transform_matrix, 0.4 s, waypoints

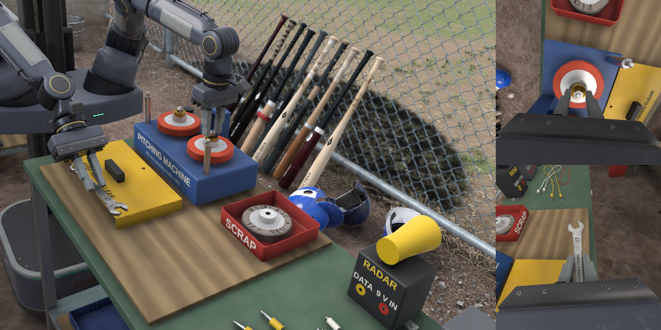R 675 -119 128, 74 11 -66, 14 -99 0, 17. L 614 203 171, 0 -1 -100, 15 -99 1, 28. Base. Camera 1578 -410 736, -69 53 -50, 55 83 11
right matrix: 0.654 0.144 0.743 0.675 0.094 -0.990 0.109 -0.119 0.751 -0.001 -0.661 0.128; gripper: 0.017
left matrix: 0.989 0.150 0.001 0.614 0.150 -0.989 -0.007 0.203 0.000 0.007 -1.000 0.171; gripper: 0.028
base: 0.000 0.000 0.000

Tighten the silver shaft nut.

right matrix: 0.653 0.144 0.743 0.675 0.095 -0.990 0.108 -0.119 0.751 -0.001 -0.660 0.128; gripper: 0.000
left matrix: 0.988 0.152 0.000 0.614 0.152 -0.988 -0.007 0.203 -0.001 0.007 -1.000 0.171; gripper: 0.000
